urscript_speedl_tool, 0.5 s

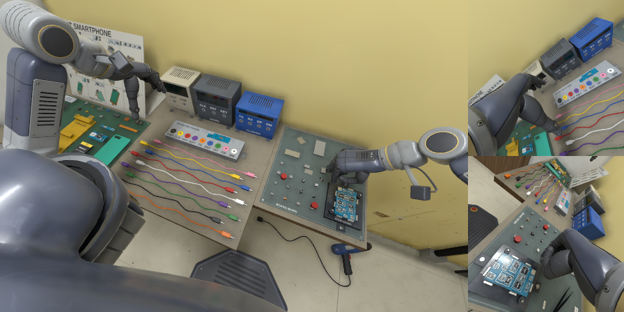R 308 503 253, 0 100 0, -93 0 38, 0, tips 28 51 83, 17 53 126, 6 44 81, -10 40 73, -22 39 69. L -229 335 407, 0 100 0, -37 0 -93, 96, tips 15 12 123, 21 -106 124, 4 -106 125, -13 -107 122, -28 -104 102. Base. Camera 571, 0 83 56, 100 0 0

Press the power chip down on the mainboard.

speedl(in_tool([0.021, -0.019, 0.000, 0.00, 0.00, 0.37]), a=5) # right
rq_move(255) # right
set_thumb([-0.003, -0.003, -0.007]) # right
set_index([-0.001, -0.009, -0.001]) # right
set_middle([0.000, -0.001, -0.008]) # right
set_ring([0.000, 0.001, -0.006]) # right
set_little([-0.001, 0.000, -0.002]) # right
speedl(in_tool([0.000, 0.000, 0.000, 0.00, 0.00, 0.00]), a=5) # left
rq_move(0) # left
set_thumb([0.000, 0.000, 0.000]) # left
set_index([0.000, 0.000, 0.000]) # left
set_middle([0.000, 0.000, 0.000]) # left
set_ring([0.000, 0.000, 0.000]) # left
set_little([0.000, 0.000, 0.000]) # left
set_base([0.000, 0.000, 0.000])
